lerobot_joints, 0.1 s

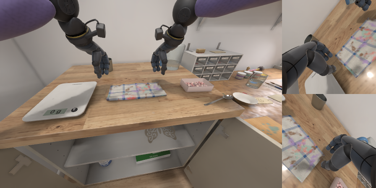R joints 95 28 -104 78 72 -55 47, 617 -154 82, -15 -3 -99, 97 20 -15, 38, tips 17 14 106, 26 67 106, 7 67 106. L joints 68 16 -59 79 41 -83 38, 601 84 92, -14 3 -99, -97 20 15, 27, tips 16 -19 106, 26 -62 107, 7 -62 107. Torso joints 366. Head -9 36. Camera 240 -14 236, 80 -12 -58, -15 -99 0
{"right_j1.pos": 94.8, "right_j2.pos": 28.0, "right_j3.pos": -104.0, "right_j4.pos": 77.5, "right_j5.pos": 71.9, "right_j6.pos": -54.8, "right_j7.pos": 46.6, "right_grip.pos": 46, "right_thumb_x.pos": 16.7, "right_thumb_y.pos": 13.5, "right_thumb_z.pos": 105.6, "right_index_x.pos": 26.3, "right_index_y.pos": 67.4, "right_index_z.pos": 106.4, "right_middle_x.pos": 7.2, "right_middle_y.pos": 67.4, "right_middle_z.pos": 106.4, "left_j1.pos": 67.9, "left_j2.pos": 16.3, "left_j3.pos": -58.7, "left_j4.pos": 78.7, "left_j5.pos": 41.0, "left_j6.pos": -82.6, "left_j7.pos": 38.2, "left_grip.pos": 33, "left_thumb_x.pos": 16.4, "left_thumb_y.pos": -18.9, "left_thumb_z.pos": 105.9, "left_index_x.pos": 26.3, "left_index_y.pos": -61.7, "left_index_z.pos": 106.5, "left_middle_x.pos": 7.2, "left_middle_y.pos": -61.7, "left_middle_z.pos": 106.5, "t1.pos": 365.9, "pan.pos": -8.7, "tilt.pos": 35.5}

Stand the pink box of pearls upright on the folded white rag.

{"right_j1.pos": 95.8, "right_j2.pos": 31.6, "right_j3.pos": -103.5, "right_j4.pos": 80.3, "right_j5.pos": 72.4, "right_j6.pos": -55.5, "right_j7.pos": 45.3, "right_grip.pos": 59, "right_thumb_x.pos": 16.7, "right_thumb_y.pos": 8.5, "right_thumb_z.pos": 105.6, "right_index_x.pos": 26.3, "right_index_y.pos": 71.4, "right_index_z.pos": 106.4, "right_middle_x.pos": 7.2, "right_middle_y.pos": 71.4, "right_middle_z.pos": 106.4, "left_j1.pos": 66.9, "left_j2.pos": 23.0, "left_j3.pos": -56.1, "left_j4.pos": 88.5, "left_j5.pos": 43.7, "left_j6.pos": -87.2, "left_j7.pos": 38.7, "left_grip.pos": 38, "left_thumb_x.pos": 16.4, "left_thumb_y.pos": -15.9, "left_thumb_z.pos": 105.9, "left_index_x.pos": 26.3, "left_index_y.pos": -64.7, "left_index_z.pos": 106.5, "left_middle_x.pos": 7.2, "left_middle_y.pos": -64.7, "left_middle_z.pos": 106.5, "t1.pos": 365.8, "pan.pos": -8.6, "tilt.pos": 35.4}
